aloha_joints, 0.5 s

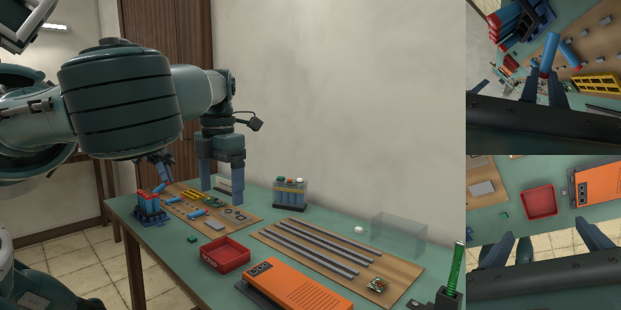R joints 114 79 -106 122 -82 93 -137, 357 -337 158, 0 0 -100, 0 -100 0, 99. L joints 83 48 -99 104 -54 46 -21, 422 57 83, -11 -74 -66, 79 33 -51, 16. Torso joints 345. Base. Camera 47 -775 347, 61 77 -21, 78 -62 -3
[1.455, 0.841, -1.729, 1.819, -0.950, 0.802, -0.362, 0.15, 1.994, 1.371, -1.856, 2.136, -1.433, 1.631, -2.383, 0.90, 0.345, 0.000, 0.000, 0.000]

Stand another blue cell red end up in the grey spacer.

[1.240, 0.822, -1.539, 1.718, -0.736, 0.948, -0.877, 0.08, 1.994, 1.371, -1.856, 2.136, -1.433, 1.631, -2.382, 0.90, 0.345, 0.000, 0.000, 0.000]
